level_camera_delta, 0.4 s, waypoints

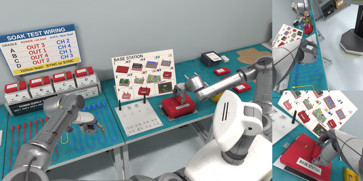R 253 919 999, -1 100 0, -35 -1 94, 56, tips 13 14 134, 26 85 135, 7 86 135, -11 47 60. L -224 767 597, -12 99 -8, -80 -14 -59, 0, tips 27 -85 102, 31 -119 131, 6 -44 70, -11 -41 63. Base. Camera 998, -1 65 76, 100 1 0

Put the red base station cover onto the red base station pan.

R500511499500500500485t503537491i498480497m499482495r499499499 L500500501500500500500t500500500i500500500m501500499r500501501 B500500500
